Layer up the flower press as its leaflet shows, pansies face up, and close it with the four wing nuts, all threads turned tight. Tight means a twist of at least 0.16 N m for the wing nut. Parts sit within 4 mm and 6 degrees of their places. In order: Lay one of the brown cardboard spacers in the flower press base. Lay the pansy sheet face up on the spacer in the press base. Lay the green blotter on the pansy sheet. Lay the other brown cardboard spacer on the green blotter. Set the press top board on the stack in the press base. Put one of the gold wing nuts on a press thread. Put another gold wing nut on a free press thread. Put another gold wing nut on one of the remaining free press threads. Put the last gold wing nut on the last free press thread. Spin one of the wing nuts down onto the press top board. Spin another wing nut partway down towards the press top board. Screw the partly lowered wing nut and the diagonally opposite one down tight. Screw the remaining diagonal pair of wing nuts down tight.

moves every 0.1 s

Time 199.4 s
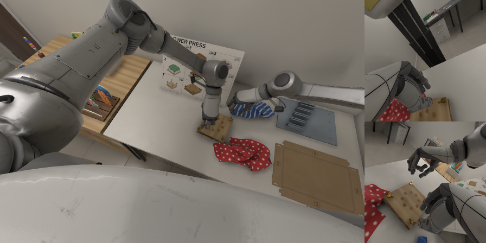C562 R564651346500600500403500524019t516533634i525569635m507568635r489544571e635560283 L524651333500600500508500600020t516467634i525431636m507431635r489457571e460554349

B499513451
B499516440
B499518432
B500520428
B500520426
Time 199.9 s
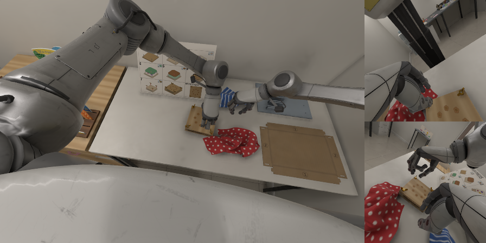C562 R564651346500600500403500524019t516533634i525569635m507568635r489544571e636560280 L524651333500600500508500600020t516467634i525431636m507431635r489457571e462554350

B499519428
B499517434
B499515443
B499512454
B499509468
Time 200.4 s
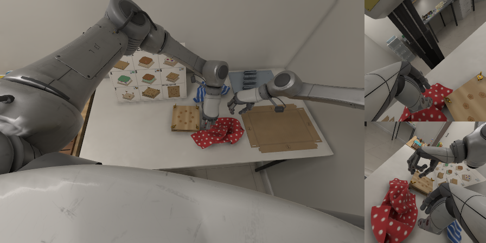C562 R564651346499600500403499524019t516533634i525569635m507568635r489544571e635560282 L524651333500600500508500600020t516467634i525431636m507431635r489457571e461554350

R498499500500500499500 B500505483
hold
hold
hold
hold
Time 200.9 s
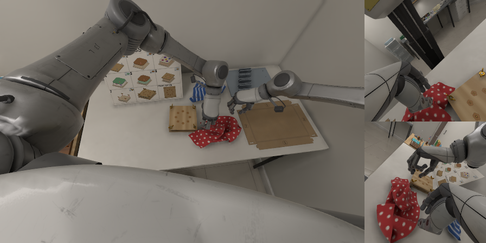C562 R564651346500600500403500524019t516533634i525569635m507568635r489544571e635560284 L524651333500600500508500600020t516467634i525431636m507431635r489457571e460554349

hold
hold
R499499499
hold
hold
R498499499
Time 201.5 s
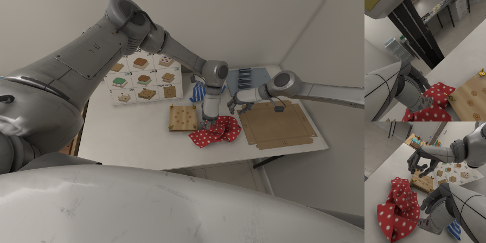C562 R564651346500600500403500524019t516533634i525569635m507568635r489544571e635560284 L524651333500600500508500600020t516467634i525431636m507431635r489457571e460554349

R493502497501500503500 L498497499500498500500
R486505496503499507500 L498494499500496500500
R477509494506501514500 L498493500500496500500
R472510495510504519500 L498493501500495500500
R479506499514511521500 L497492502500492500500
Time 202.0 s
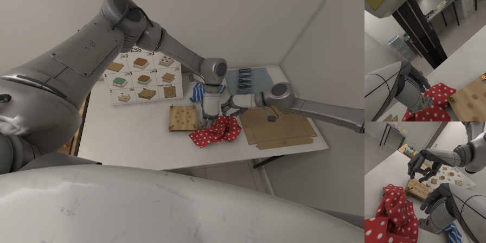C562 R555655345482598508405481525019t516533634i525569635m507568635r489544571e636574276 L524649333500600500501500600020t516467634i525431636m507431635r489457571e458553349

R492499506517518521500 L494489504500489500500
R510490514518525518500 L492488506500487499500
R525483521517531514500 L491488507500487499500
R536476524515535510500 L489489509500486500500
R541472525512536507500 L486491512500485500500
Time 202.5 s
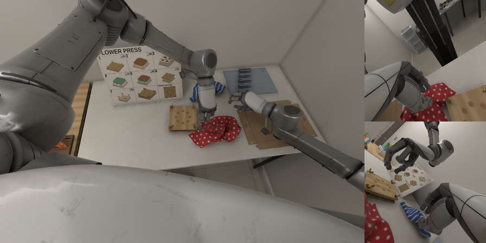C562 R564646357472581551438444555019t516533634i525569635m507568635r489544571e634601246 L519643338500600500476500597020t516467634i525431636m507431635r489457571e447549351

R541468525508536506500 L483493514500484500500
R536465525504535506500 L482494516500483500500
R525467524499532505500 L481496516500484500500
R512472521494528503500 L480499516500485500500
R494483514487521500500 L478502516500486499500
